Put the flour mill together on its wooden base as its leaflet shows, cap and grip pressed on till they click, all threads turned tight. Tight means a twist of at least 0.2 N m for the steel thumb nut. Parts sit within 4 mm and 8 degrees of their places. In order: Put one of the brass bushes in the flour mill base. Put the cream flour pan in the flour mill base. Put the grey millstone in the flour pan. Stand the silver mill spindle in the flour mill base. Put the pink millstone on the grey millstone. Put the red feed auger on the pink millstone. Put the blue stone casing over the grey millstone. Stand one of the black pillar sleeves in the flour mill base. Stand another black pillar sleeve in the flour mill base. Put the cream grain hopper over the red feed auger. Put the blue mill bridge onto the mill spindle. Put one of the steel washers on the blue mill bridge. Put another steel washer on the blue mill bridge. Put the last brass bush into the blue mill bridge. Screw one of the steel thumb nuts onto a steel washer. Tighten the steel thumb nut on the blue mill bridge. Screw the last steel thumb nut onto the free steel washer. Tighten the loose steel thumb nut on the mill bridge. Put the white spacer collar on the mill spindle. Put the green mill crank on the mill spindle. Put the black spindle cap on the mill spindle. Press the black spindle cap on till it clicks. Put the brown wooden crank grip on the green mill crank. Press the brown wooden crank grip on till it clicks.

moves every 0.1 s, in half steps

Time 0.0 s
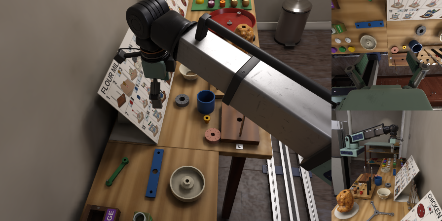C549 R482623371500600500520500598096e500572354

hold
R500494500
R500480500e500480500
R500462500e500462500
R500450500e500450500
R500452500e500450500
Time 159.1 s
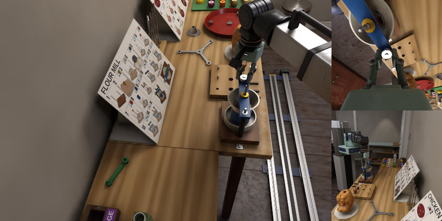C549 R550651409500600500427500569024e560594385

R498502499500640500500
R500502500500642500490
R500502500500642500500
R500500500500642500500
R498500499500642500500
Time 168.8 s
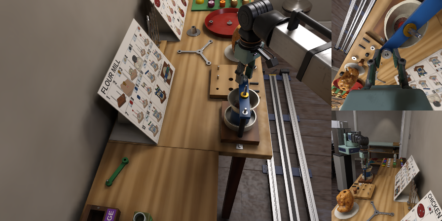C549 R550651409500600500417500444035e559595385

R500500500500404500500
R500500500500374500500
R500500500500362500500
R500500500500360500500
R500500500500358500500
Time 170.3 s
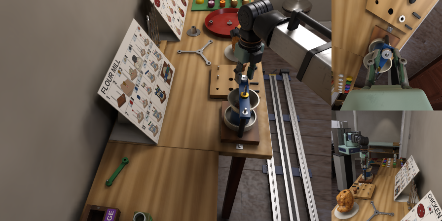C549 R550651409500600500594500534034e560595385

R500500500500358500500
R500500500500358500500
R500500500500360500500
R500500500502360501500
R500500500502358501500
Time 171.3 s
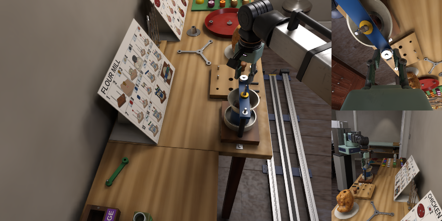C549 R550651409500600500419500558034e559595385

R500500500500404500500
hold
hold
hold
hold
R500500500500504500483
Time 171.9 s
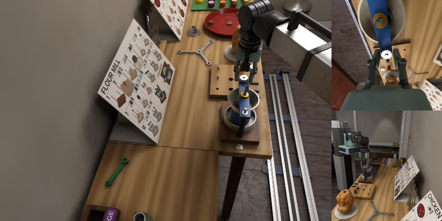C549 R550651409500600500405500530034e559595385

R500500500500516500500
R500500500500554500500
R500500500500596500500
R500500500500626500500
R500500500500638500500
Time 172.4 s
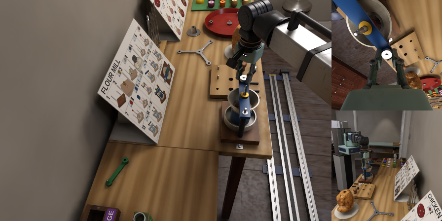C549 R550651409500600500434500575024e559595385

R500500500500642500500
R500500500500642500490
R500500500499642502500
R500500500499642502500
R500500500500642500500
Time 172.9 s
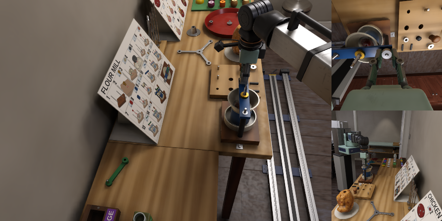C549 R550651408500600500531500595024e560595385

R500500500500642500500
R500500500500642500500
R500500500500642500500
R500500500500642500500
R500500500500642500500
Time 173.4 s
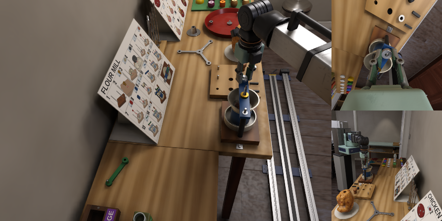C549 R550651408500600500598500521024e559595385

R500500500500642500500
R500500500500642500500
R500500500500642500500
R500500500500642500500
R500500500500642500500
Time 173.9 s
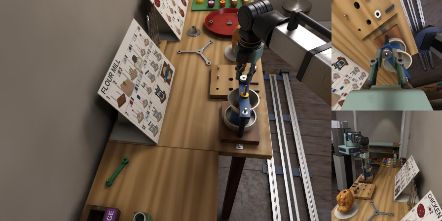C549 R550651408500600500569500428025e559595385

R500500500500644500500
R500500500500646500490
R500500500502646501490
R500500500502644501500
R500500500500644500500
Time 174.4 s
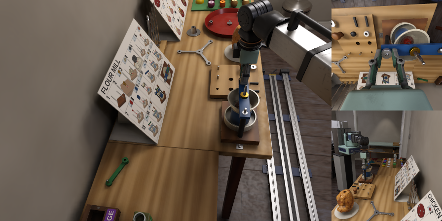C549 R550651408500600500472500404027e559595385

R500500500499644502500
R500500500499636502500
R500500500500598500500
hold
hold
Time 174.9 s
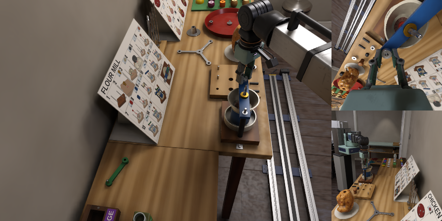C549 R550651409500600500415500447026e559595385

R500500500500506500500
hold
R500500500500502500514
hold
hold
hold
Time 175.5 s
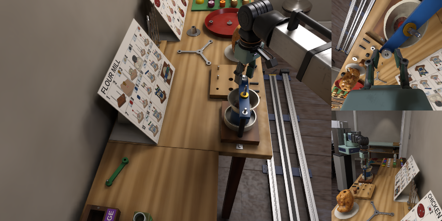C549 R550651409500600500415500448040e559595385

R500496500
R499476502500496500500
R503454505500488500500
R508444517500474500500
R515450529500464500500
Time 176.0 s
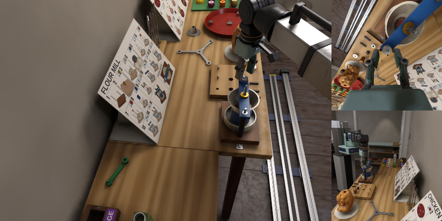C549 R550647409500600500417500445040e560590386

R520468541500456500500
R522486548500454500500
R525502552500452500500
R528514555500454500500
R530522558500454500500
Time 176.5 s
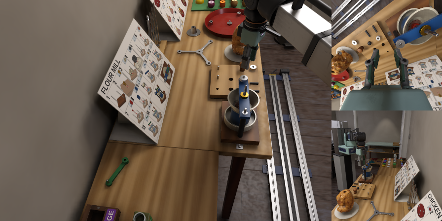C549 R555642419500600500441500419040e564587396

R530526558500454500500
R529532560500454500500
R531538562500454500500
R531542562500454500500
R533544563502452501500
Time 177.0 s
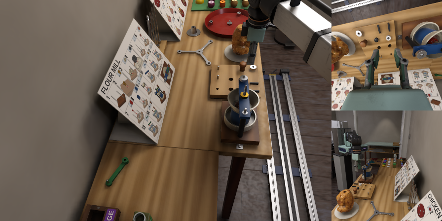C549 R561649432500600499472499404040e569593408

R531546562502452499500
R531550562502454499500
R531550560501454498500
R531552560500454500500
R530554558500454500500
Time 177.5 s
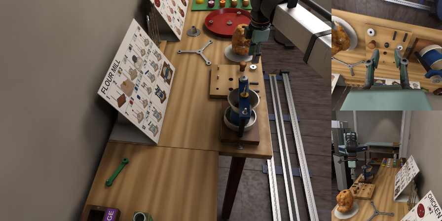C549 R568660445500600500506500400040e574602421

R528556557500454500500
R527558553500454500500
R524556550500452500500
R520554541500454500500
R516550531500456500500
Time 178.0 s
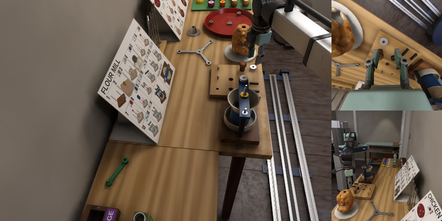C549 R573671456500600500537500407040e579613432

R509534519500470500500
R504518509
hold
hold
hold
R500516500
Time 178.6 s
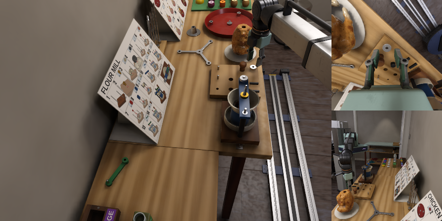C549 R575676459500600500552500414040e579617435

R500534500
R500546500
R500544500
R500530500
hold
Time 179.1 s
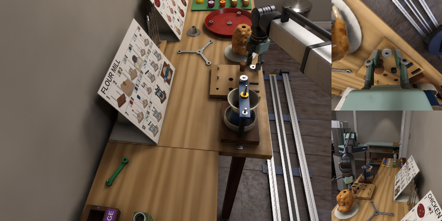C549 R575684459500600500551500414040e579623435

hold
hold
R500500500500500500478
hold
hold
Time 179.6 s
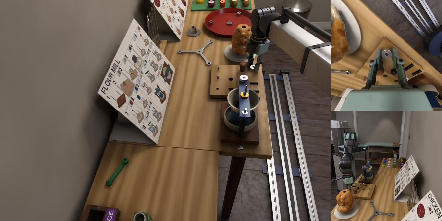C549 R575685459500600500551500414026e579624435

hold
R500494500500498500500
R499470498500494500500
R497438495500490500500
R495404486500478500500
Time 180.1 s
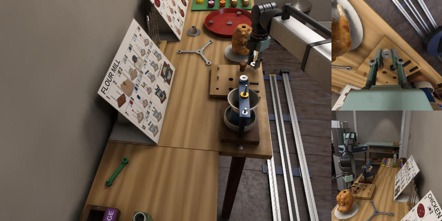C549 R575678458500600500555500416026e579620434

R492386477500466500500
R487384463500456500500
R482392454500452500500
R480408445500452500500
R479420440500452500500
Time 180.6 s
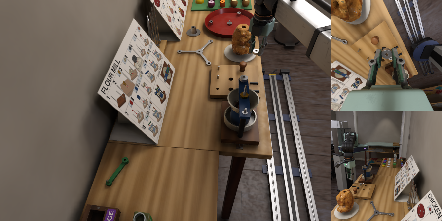C549 R571656450500600500578500438026e577600426

R478432436500452500500
R477440434500450500500
R475446431500450500500
R475452431500450500500
R474458429500452500500
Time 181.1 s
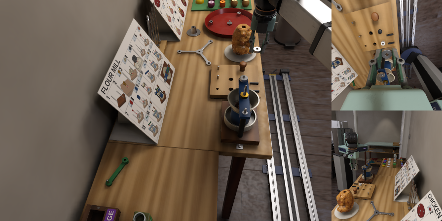C549 R566643435500600500595500470026e573589412

R472462428498452499500
R472466428498452499500
R474468429498450499500
R472474426500450500500
R473476424500450500500
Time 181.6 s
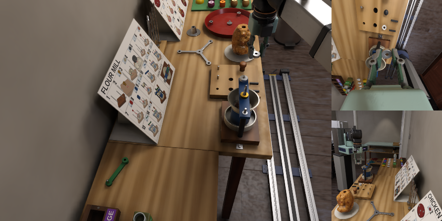C549 R560636420500600500600500506026e568583398

R473478424500452500500
R472482426500452500500
R474486427500452500500
R472488426500452500500
R474490427498452499500
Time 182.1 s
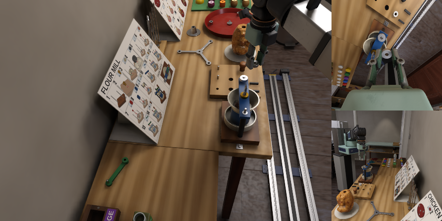C549 R555633406500600500593499538026e564580382

R474492429498450499500
R474496429498450499500
R474498429500450500500
R473500431500452500500
R475504433500452500500
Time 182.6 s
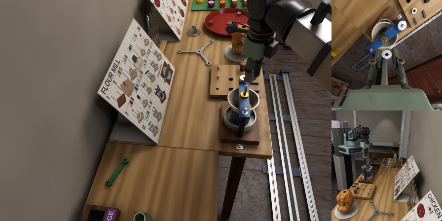C549 R549632389501600500570499571026e560579368

R476508435500452500500
R478512438500452500500
R480516443500450500500
R481520447498450499500
R485530457498452499500
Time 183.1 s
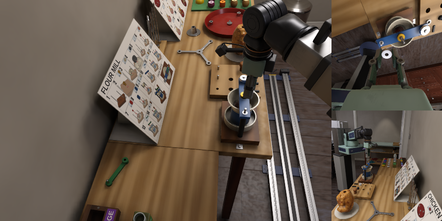C549 R545635376501600501540499591026e557582355

R488534468498456501500
R493526481499468502500
R496514491
hold
hold
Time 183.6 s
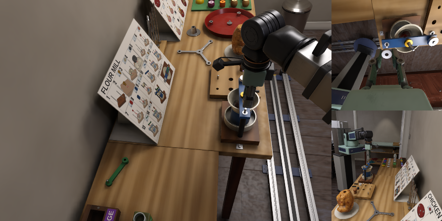C549 R543640373500600500524500597026e556586351

hold
R500516500
R500532500
R500540500
R499536502
R502526501
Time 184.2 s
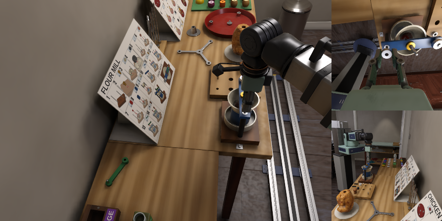C549 R543644373500600500524500597026e556590351

R502520501
R500520500
R500522500
R500518500
R500510500
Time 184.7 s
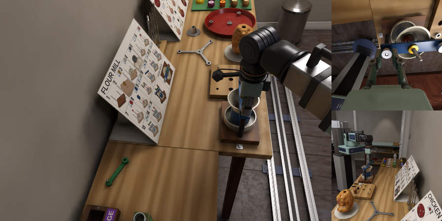C549 R543650373500600500524500597026e556594351

hold
hold
R500504500500544500500
R500504500500590500500
R500504500500626500500
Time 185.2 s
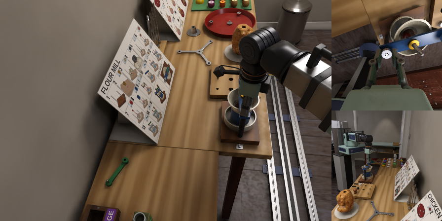C549 R543650373500600500551500586026e556594351

R500504500500636500500
R500504500500638500500
R500504500502640501500
R500504500502640501500
R500504500502640501500
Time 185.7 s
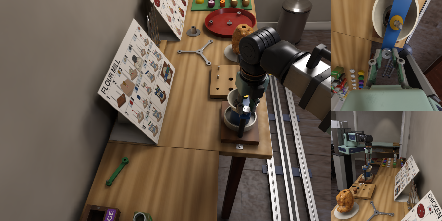C549 R543650373500600501600500503026e556594351

R500504500500640500500
R500504500500640500500
R500504500499638502500
R500504500499638502500
R500504500501640502500
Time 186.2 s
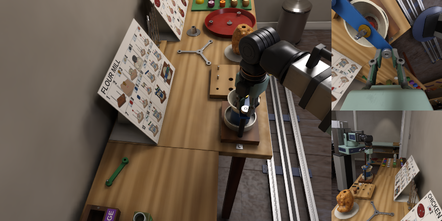C549 R543650373500600500564500423026e556594351

R500504500500640500500
R500504500500640500500
R500504500500640500500
R500504500502640501500
R500504500502632501500
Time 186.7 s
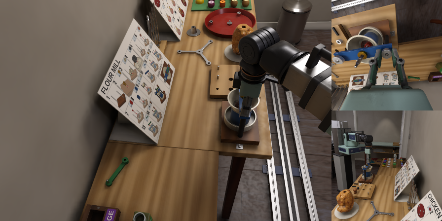C549 R543650373501600500459500409026e556594352

R500504500500594500500
R500504500500550500500
R500504500500518500500
hold
hold
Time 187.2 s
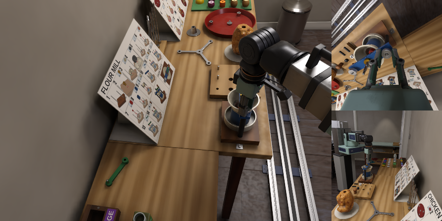C549 R543650373500600500433501426026e556594351

R500502500500496500510
R500502500500484500508
R500502500500446500500
R500502500500406500500
R500500500500376500500
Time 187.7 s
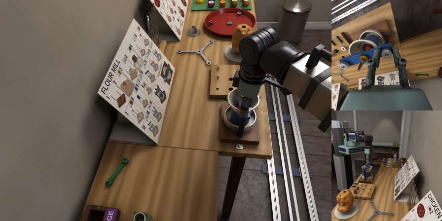C549 R543650373500600500462500407034e556594351

R500500500500364500500
R500500500501360498500
R500500500501360498500
R500500500501360498500
R500500500498360499500
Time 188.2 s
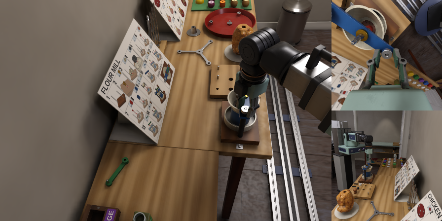C549 R543650373501600501559500419034e556594351

R500500500498360499500
R500500500498360499500
R500500500500360500500
R500500500500360500500
R500500500501360498500
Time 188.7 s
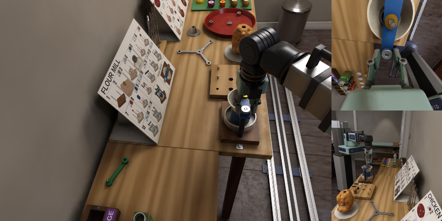C549 R543650373500600500600500508034e556594351

R500500500501360498500
R500500500501360498500
R500500500498360499500
R500500500498360499500
R500500500498360499500
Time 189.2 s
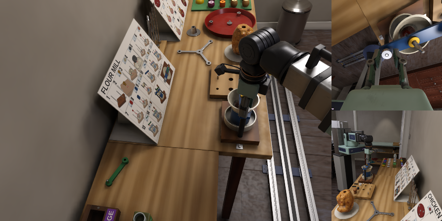C549 R543650373500600500544500590034e556594351

R500500500500360500500
R500500500500360500500
R500500500500360500500
R500500500501360498500
R500500500501360498500
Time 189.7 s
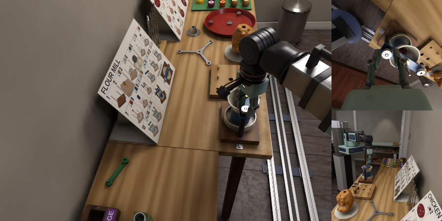C549 R543650373500600500455500589034e556594351

R500500500500360500500
R500500500500360500500
R500500500500360500500
R500500500500360500500
R500500500501368498500
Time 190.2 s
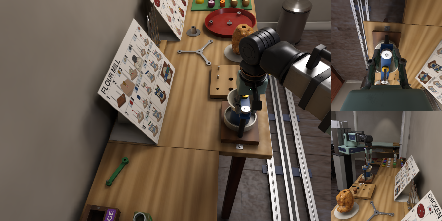C549 R543650373500600501400500498034e556594351

R500500500500406500500
R500500500500450500500
hold
hold
hold
R500500500500504500484
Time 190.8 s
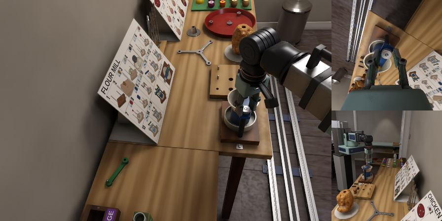C549 R543650373500600501406500467034e556594351

R500500500500516500500
R500500500500554500500
R500500500500594500500
R500500500500626500500
R500500500500636500500
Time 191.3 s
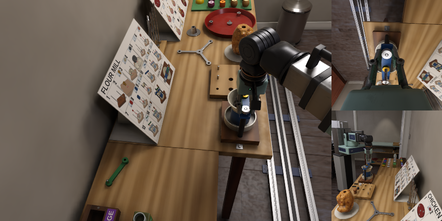C549 R543650373500600500402500521026e556594351

R500500500500640500500
R500500500500640500490
R500500500500640500500
R500500500502640501500
R500500500502640501500
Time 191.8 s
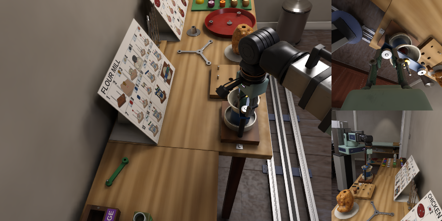C549 R543650373501600500467500594026e556594352

R500500500502640501500
R500500500502640501500
R500500500502640501500
R500500500502640501500
R500500500502640501500
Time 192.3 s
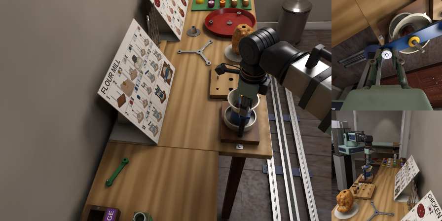C549 R543650373501600500563500577025e556594352

R500500500502640501500
R500500500502640501500
R500500500502640501500
R500500500502640501500
R500500500500640500500
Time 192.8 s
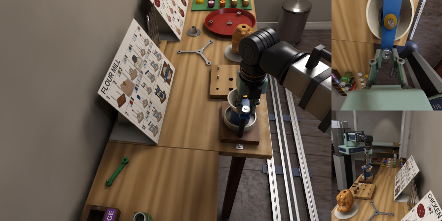C549 R543650373501600501600499496025e556594351

R500500500499640502500
R500500500499640502500
R500500500502642501500
R500500500502642501500
R500500500502640501500
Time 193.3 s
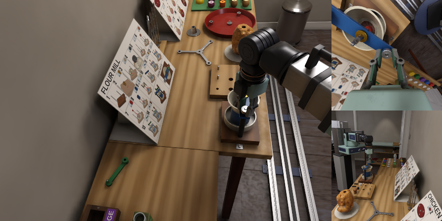C549 R543651373501600500548500412025e556594352

R500500500502640501500
R500500500502640501500
R500500500502640501500
R500500500502632501500
R500500500502594501500
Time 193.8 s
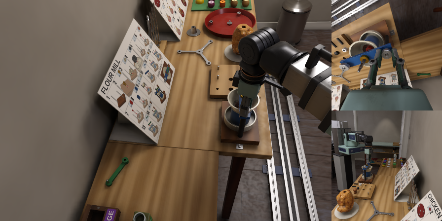C549 R543651373501600500443500418025e556594352

R500500500502550501500
hold
hold
hold
R500500500500496500510
R500500500500484500508
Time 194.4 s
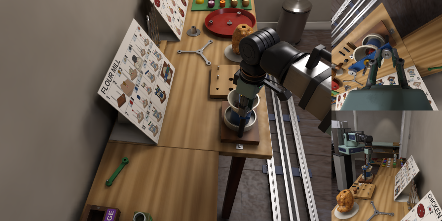C549 R543651373500600500433500425025e556594351

R500500500500446500500
R500500500501406498500
R500500500501376498500
R500500500501364498500
R500500500500360500500
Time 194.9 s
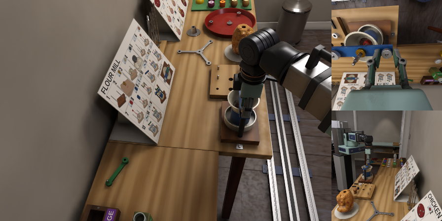C549 R543651373501600501491501400034e556594351

R500500500498360499500
R500500500498360499500
R500500500498360499500
R500500500500360500500
R500500500500360500500
